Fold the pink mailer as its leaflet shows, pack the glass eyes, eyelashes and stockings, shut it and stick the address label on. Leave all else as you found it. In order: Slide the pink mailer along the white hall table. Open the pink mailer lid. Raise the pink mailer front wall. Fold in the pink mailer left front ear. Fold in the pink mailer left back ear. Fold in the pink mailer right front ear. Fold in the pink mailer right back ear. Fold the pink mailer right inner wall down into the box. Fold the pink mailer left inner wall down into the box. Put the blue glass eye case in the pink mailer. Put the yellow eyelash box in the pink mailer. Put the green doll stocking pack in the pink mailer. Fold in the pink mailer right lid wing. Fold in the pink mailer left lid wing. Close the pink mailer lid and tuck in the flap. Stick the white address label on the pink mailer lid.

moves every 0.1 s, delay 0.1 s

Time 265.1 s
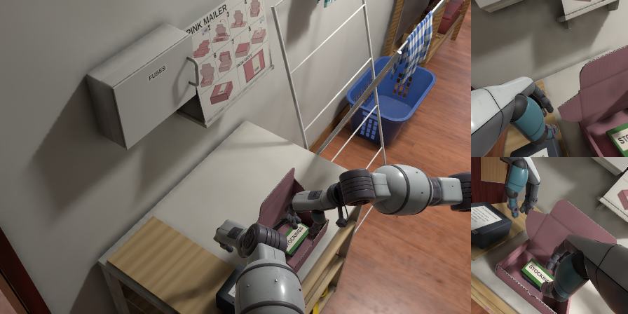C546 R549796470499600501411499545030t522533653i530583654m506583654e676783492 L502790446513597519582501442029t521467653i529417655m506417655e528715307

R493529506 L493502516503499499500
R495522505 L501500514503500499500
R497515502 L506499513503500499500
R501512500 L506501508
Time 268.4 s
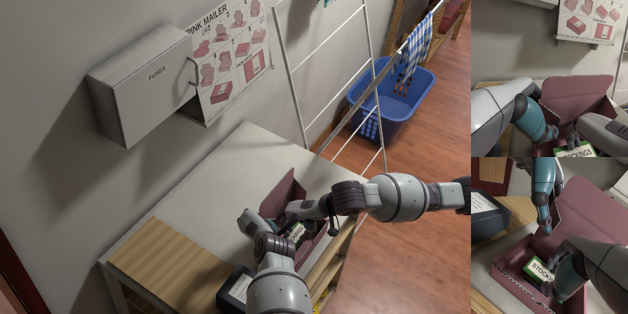C546 R545809473496600501411496545028t521534653i529583654m506582654e679784491 L523790466536577552581501442032t522470654i529417655m506417655e533728309

Ri501502501
Lt501498500
Lt501497499
Ri500501500m500501500 Lt500497499
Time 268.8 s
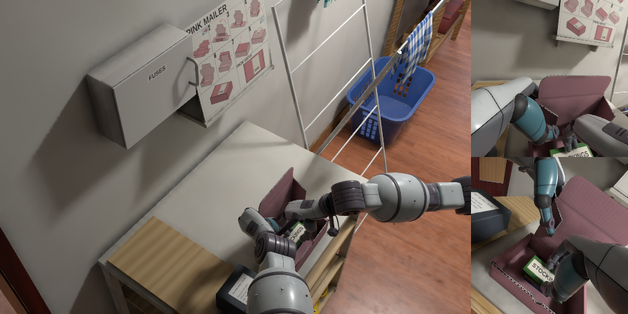C546 R545809473496600501411496545028t521534653i530583654m506582654e679784491 L523790467536577553582501443032t523470654i529417655m506417655e533729309

L498501501t499499500i500503500m500504500
Rt500501500 L497501501i500505500m500505500
Rt500504499i500499500m500500501 L497501502t499500500m500506500
Rt500507499i500497500m500499500 Li501500500m500506500
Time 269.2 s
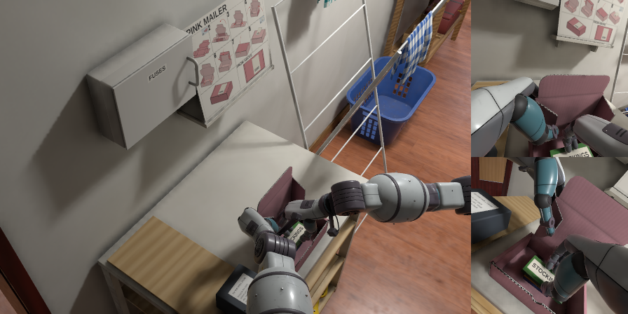C546 R545809473496600501411496545028t522534653i530583653m506582654e679784491 L523790467536577553582501443029t522469654i529419655m506420655e533729309

L498502501t500493499i500503499m500501499
L498502501t501482496i500509497m500503498
L498501501t502474493i500515496m500506497
Rt500504499i500498500 Lt502477493i500514496m500508497
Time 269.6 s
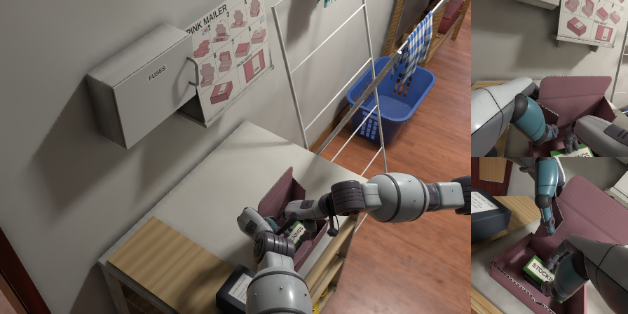C546 R545809473496600501411496545028t521534653i529583654m506582654e679784491 L523790467536577553582501443021t522465653i530423654m506423654e533729309

Rt500503499i500499500 L498500501i500514495m500507497
Rt500502500i500500501m500501501 L498500501t500495499i499509497m500504499
L498500501
L498500501t500494499
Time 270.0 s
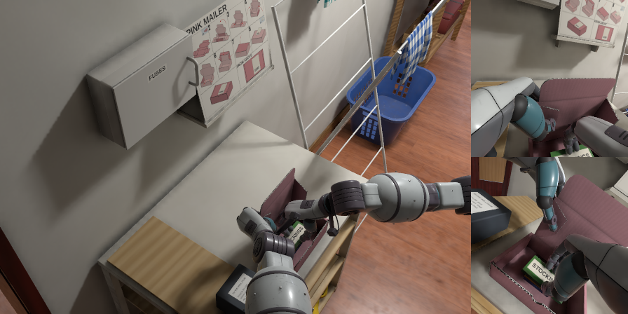C546 R545809473496600501411496545028t521534653i529583653m506581654e679784491 L522790467536577553582501443003t523453650i530429653m506428652e533729310

L498501501t500492498i500509497m500504499
Rt500501499
Li500509497m500504499
Ri500501501 Lt501491497
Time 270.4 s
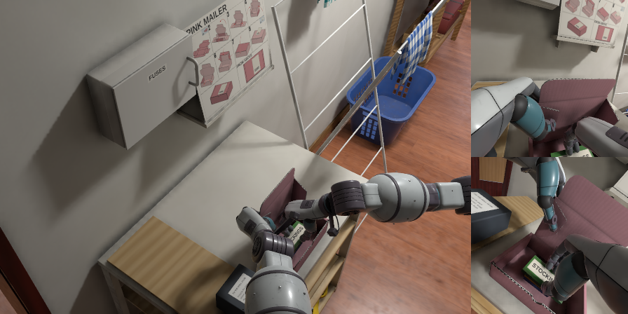C546 R545809473496600501411496545027t521534653i529583654m506581654e679784491 L522790468536577553582501443004t522454651i530430653m506430653e533729310

Li500509497m500504498
hold
Rt500501500
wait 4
Rt500500501 Lt500491498i499510497m501505498
hold
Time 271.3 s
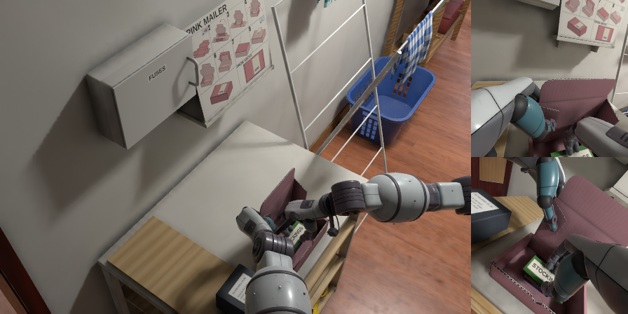C546 R545809473496600501411496545028t521534653i529583654m506581654e679784491 L522790468536577553582501443003t522454651i530431653m506430653e533729310

hold
Rt500499499i501500500m500502500 Lt501487496i500511496m500506498
Lt501484495i500512495m500507497
Rt500501499m499500500 Lt501482494i500514494
Rt500503500i500499501 Lt501491497i500507497m500503498
Rt500507499i500497500m500498500 L500502501t500501500i499500500m501500500
Rt501510499i500495500m500497500 L501502500i500499500m500499500
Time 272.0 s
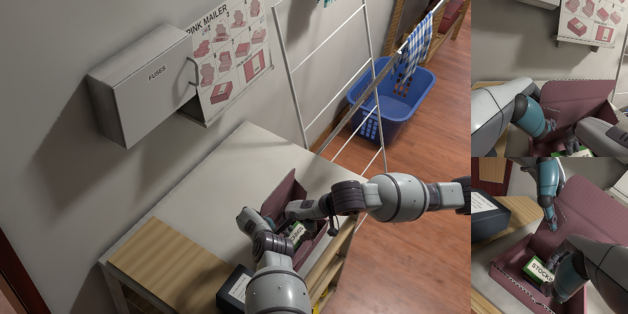C546 R545809473496600501411496545028t521533653i530582654m505582654e679784491 L522790468536577553582501443003t522455652i529431654m506430653e533729310

Rt500508499i500496500m500498500 L501502500t500501500m500499500
Rt500506499i500497500 L501502500t500501500i500499500m500499500
Rt500504499i500498500m500501500 L501502500t500501500i500499500m500499500
Lt500505500i500495500m500495500
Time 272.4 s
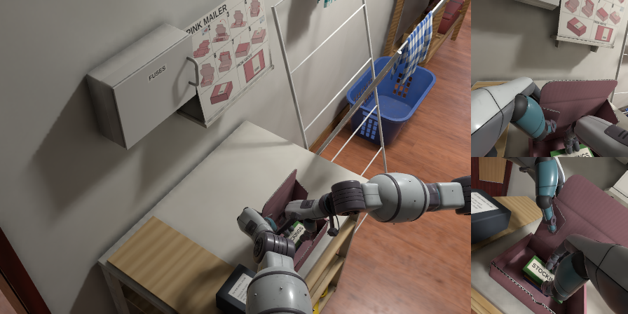C546 R545809473496600501411496545026t521534653i530583654m506579654e679784491 L523790467536577553582501443008t522457652i529429654m506428654e533729309

Rt500503499i500499500 L500501500t500511501i500488500m500490500
Rm500501500 L501501499t500513501i500486500m500487500
Rt500502499 Lt500511501i501491501m500492501
Rt500502500 L498501497499500501500t500507501i501498501m500498501
